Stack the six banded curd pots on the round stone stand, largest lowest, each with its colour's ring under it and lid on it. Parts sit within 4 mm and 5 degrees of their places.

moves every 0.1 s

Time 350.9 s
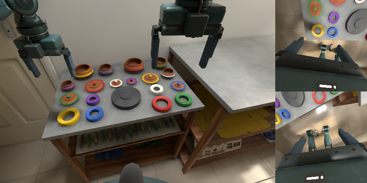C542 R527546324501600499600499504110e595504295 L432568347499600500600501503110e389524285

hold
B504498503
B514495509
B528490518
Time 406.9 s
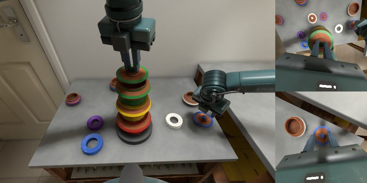C542 R574611341533591526564499423042e615531290 L499552331507598520594501465015e422507299

hold
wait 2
R499500499
hold
hold
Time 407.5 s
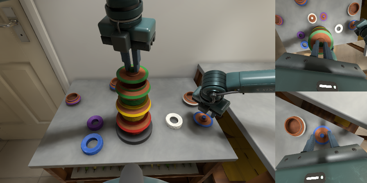C542 R574611341533591526564499424042e615531290 L499552331507598520594501465015e422507299

hold
L500505500
L500510500
L500511500
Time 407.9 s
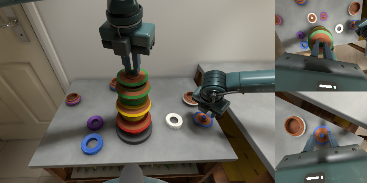C542 R574611341533591526564499424042e615531290 L499555331507598520594501465015e422508300

L500509500
L500507499
L500505500500500500519
hold
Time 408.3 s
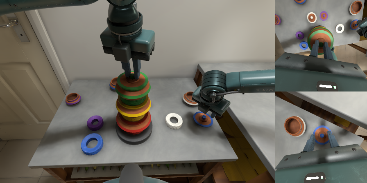C542 R574611341533591526564499424042e615531290 L499557331507598520594501465022e422509301

hold
L500500500
L500499500
L500491500
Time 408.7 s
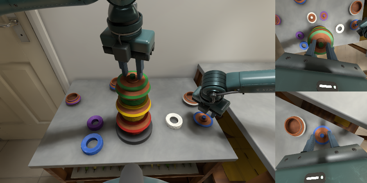C542 R574611341533591526564499423042e615531290 L499557331507598520594501465034e422509300

L498484498500500500540
L490484487500502500540
L480490476500505500540
L472505471500507500540
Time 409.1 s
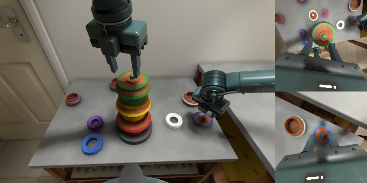C542 R574611341533591526564499424042e615531290 L493551324508598520592501460058e417507298

L468522470500507500540e462511486
L470536476499507500535e465518488
L473544483499507500500e469523490
L477547490499507500500
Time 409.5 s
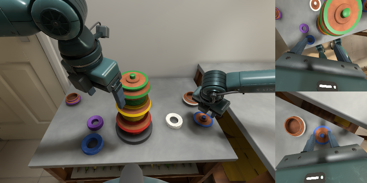C542 R574611341533591526564499424042e615531290 L480568315510598519587500450094e401515292

L478548492500507500500
L478549494500508500500
L478549497500508501500
L478550498500507501500e481525488
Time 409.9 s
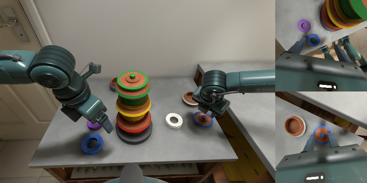C542 R574611341533591526564499424042e615531290 L470590313512598518580501440097e391528288

L479548498500507500500e482523486
L480545499500507500500e485521487
L482540500500506500500
L487529500500504500500
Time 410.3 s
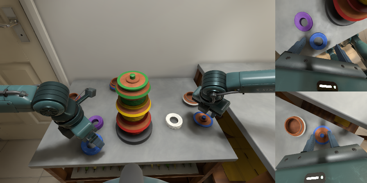C542 R574612341533591526564499424042e615531290 L462609313513598516574501433097e384537283

L491520500500502500500
L495510500500501500500
hold
hold
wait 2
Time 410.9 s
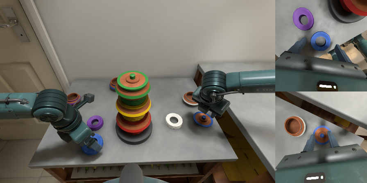C542 R574612341533591526564499423042e615531290 L460613313514598516573501432097e383540281

L501510501
L501521501
L500523500
L500517500
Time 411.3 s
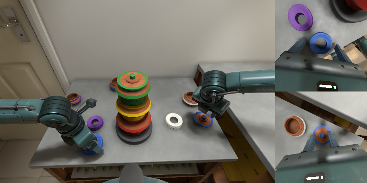C542 R574612341533591526564499424042e615531290 L460620313514598516573501432097e384544282

L500508500
L500502500
hold
L500500500500500500460
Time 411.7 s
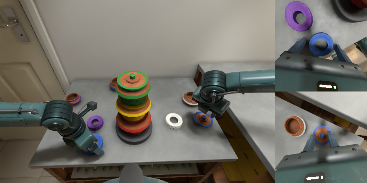C542 R574611341533591526564499424042e615531290 L460622313514598516573501432097e384545282

L500500500500500500460
L500500500500500500460
L500500500500500500460
L500500500500500500490
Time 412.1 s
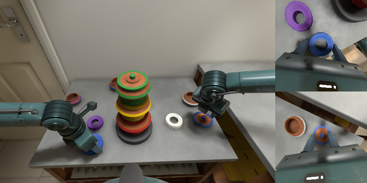C542 R574612341533591526564499423042e615531290 L460622313514598516573501432077e384545282

L500500500500500500490
L500496500500500500490
L500490500
L501479500
L502467500
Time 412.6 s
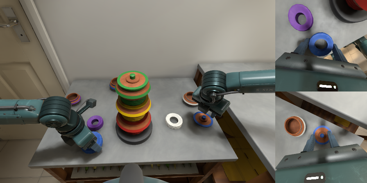C542 R574612341533591526564499423042e615531290 L460617313514598516573501432077e383543281

L504457501e500478499
L506450501e501474500
L508447502e505474502
L509448503
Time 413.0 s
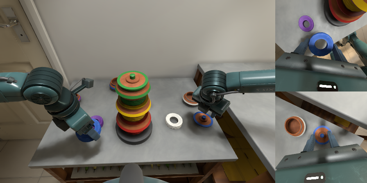C542 R574611341533591526564499423042e615531290 L463596314514598516573501432077e384532281

L511448504
L512448504
L513449505
L515449507e516473507
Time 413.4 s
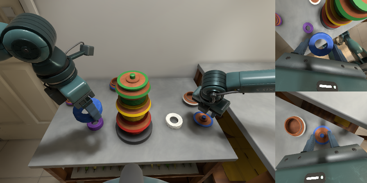C542 R574611341533591526564499423042e615531290 L468572315514598516573501432077e388522284

L519452509e522472510
L525454511e526474513
L531461515e532477516
L537471520
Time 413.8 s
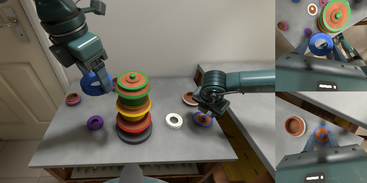C542 R574611341533591526564499423042e615531290 L479552320514598515573500432077e400510289

L540483522
L539495522
L533502519
L523505514
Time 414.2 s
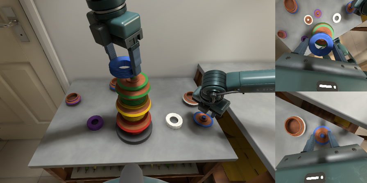C542 R574611341533591526564499423042e614531290 L496548329514598515573500432077e417507297

L513504508
L505502503
hold
hold
hold
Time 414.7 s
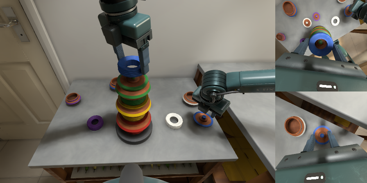C542 R574611341533591526564499424042e615531290 L499549331514598516573500432077e420508299

L500508500e499500500
L500515500
L500515500
L499513500
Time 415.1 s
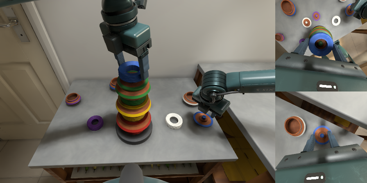C542 R574611341533591526564499423042e615531290 L499554331514598516573501432077e419509300

L500510500
L500507500500500500516
L500504500
hold
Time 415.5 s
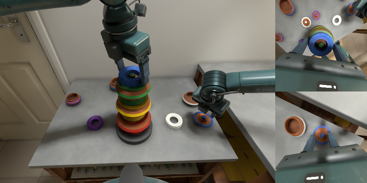C542 R574611341533591526564499423042e615531290 L499558331514598516573501432088e419511300

hold
L500498500
L500488500
L500476502
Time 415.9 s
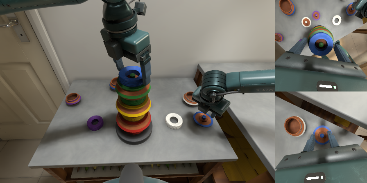C542 R574611341533591526564499423042e615531290 L499556331514598516573500432093e419510300

L497473513502498499500
L494477526503496498503e503492497
L491487538503495498500e503498500
L488498545504495498500e503505504
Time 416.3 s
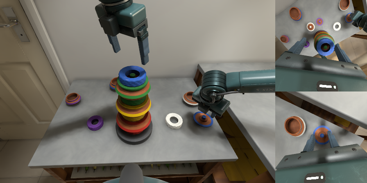C542 R574611341533591526564499424042e615531290 L497546342515597520576501436096e421507299

L487513546504495498500e501512506
L487524542505494497500e498516506
L488532537505494497500
L488537533505494497500
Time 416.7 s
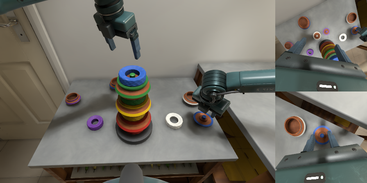C542 R574611341533591526564499424042e615531290 L491555360517595527582502442096e420514302

L488540530505494498500
L488540529504494498500
L489540529504495497500e498520505
L489539529505495497500
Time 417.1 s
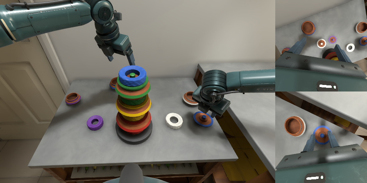C542 R574611341533591526564499424042e615531290 L486573373518592534586502450096e419524304

L488540529505494498500
L488540529504494498500
L488539529504495497500
L488538529505495497500
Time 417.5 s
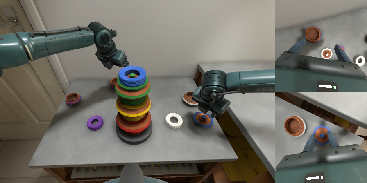C542 R574611341533591526564499423042e615531290 L481590386518589541590501457096e421535307

L489535528504495498500e511522504
L491531525504495498500e513519504
L493523518503496498500e511516504
L496515512502498499500e508509501
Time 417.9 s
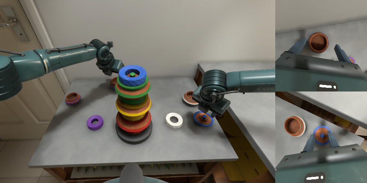C542 R574611340533591526564499424042e615531290 L476604397518586547593501464096e425543308

L498506507e505504501
hold
hold
hold
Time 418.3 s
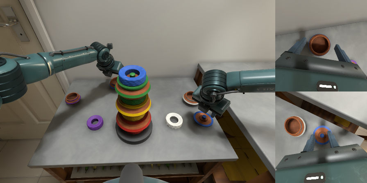C542 R574611341533591526564499424042e615531290 L476606399518586548593501464096e427545309

hold
hold
L500508500
L500516500
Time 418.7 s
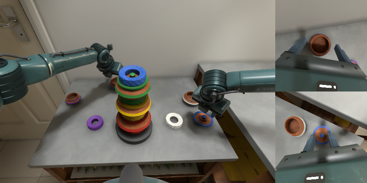C542 R574611341533591526564499423042e615531290 L476608399518586548593501464096e427545309

L501517500
L501512499
L500506499
L499503500
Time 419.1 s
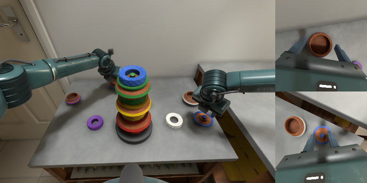C542 R574611341533591526564499423042e615531290 L476612398518586548593501464096e428548309

L499501500500499500500
L500500500500499500460
L500499500500500500460
L500500500500500500460
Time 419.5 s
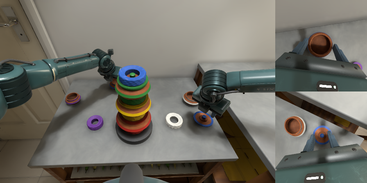C542 R574611341533591526564499423042e615531290 L476613398517586548594501465079e428549309

L500500500500500500460
L500500500500500500460
L500500500500500500490
L500499500500500500490
L500493500500500500490
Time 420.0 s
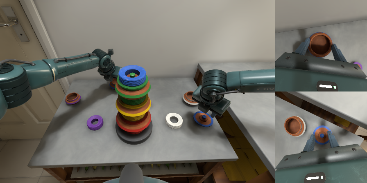C542 R574611341533591526564499423042e615531290 L476612398517586548594501465074e428548309

L501485499
L502474494
L504465488
L506458483e484473496
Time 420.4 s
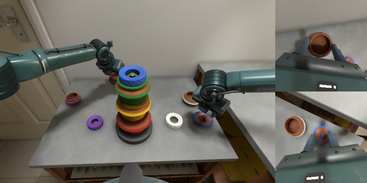C542 R574611341533591526564499424042e615531290 L477600395517586549594501465074e424543308

L508456479e485470495
L508456477e487470494
L508457477
L508456476
